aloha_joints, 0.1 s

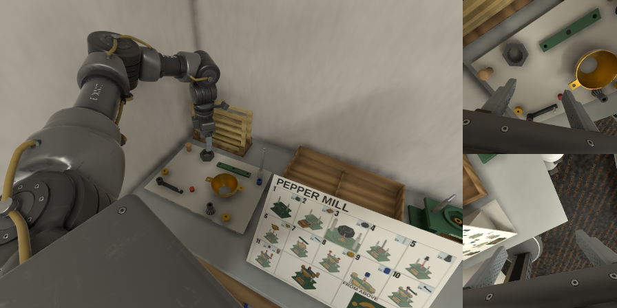R joints 130 42 -127 102 -76 26 143, 516 -367 1165, 0 0 -100, 0 -100 0, 110. L joints 104 58 -123 80 -73 11 84, 507 545 989, -4 2 -100, -46 -89 0, 74. Torso joints 821. Base. Head 42 44. Camera 112 55 1520, 53 48 -70, 67 -74 0
[1.809, 1.005, -2.138, 1.391, -1.278, 0.186, 1.462, 0.67, 2.261, 0.734, -2.223, 1.772, -1.323, 0.453, 2.500, 1.00, 0.821, 0.000, 0.000, 0.000, 0.733, 0.768]

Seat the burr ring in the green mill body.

[1.701, 0.979, -2.109, 1.243, -1.210, 0.206, 1.594, 0.67, 2.261, 0.735, -2.223, 1.771, -1.323, 0.454, 2.498, 1.00, 0.821, 0.000, 0.000, 0.000, 0.733, 0.768]
